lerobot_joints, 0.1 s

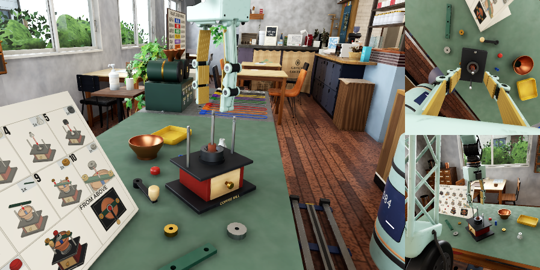R joints -4 18 125 0 37 -44, 591 41 246, 0 0 -100, 74 -67 0, 77. Torso joints 145. Camera 503 674 380, 17 -93 -34, -98 -19 2
{"j1.pos": -4.2, "j2.pos": 18.4, "j3.pos": 125.0, "j4.pos": 0.2, "j5.pos": 36.8, "j6.pos": -44.1, "grip.pos": 44, "t1.pos": 144.7}

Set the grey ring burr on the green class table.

{"j1.pos": -4.2, "j2.pos": 20.8, "j3.pos": 126.5, "j4.pos": 0.2, "j5.pos": 32.8, "j6.pos": -44.1, "grip.pos": 44, "t1.pos": 144.6}
